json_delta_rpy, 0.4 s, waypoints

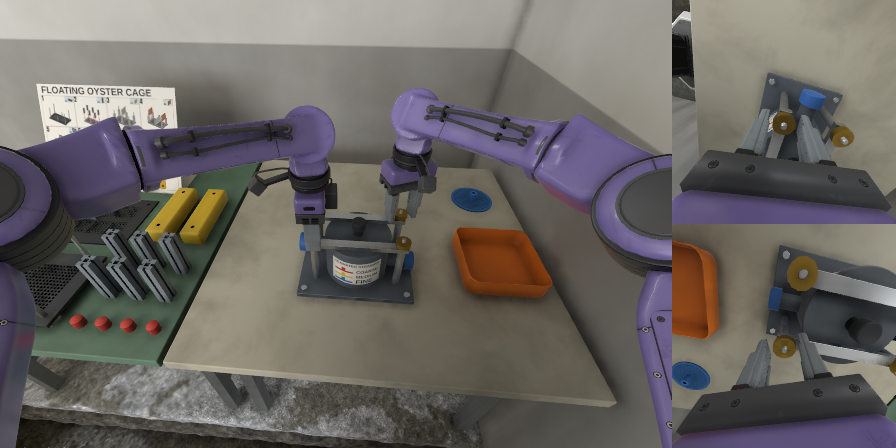R 624 -132 141, 0 -1 -100, -32 95 0, 40. L 552 49 141, -1 0 -100, 100 2 -1, 40. Base. Camera 134 1 556, 74 1 -68, 1 -100 0

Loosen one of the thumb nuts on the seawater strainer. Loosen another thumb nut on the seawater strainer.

{"right": {"position": {"x": 0.1, "y": 0.2, "z": 0.8}, "rotation": {"roll": 0.2, "pitch": -0.3, "yaw": -65.7}}, "left": {"position": {"x": 0.3, "y": 0.2, "z": -0.2}, "rotation": {"roll": -0.2, "pitch": -0.2, "yaw": -66.0}}}
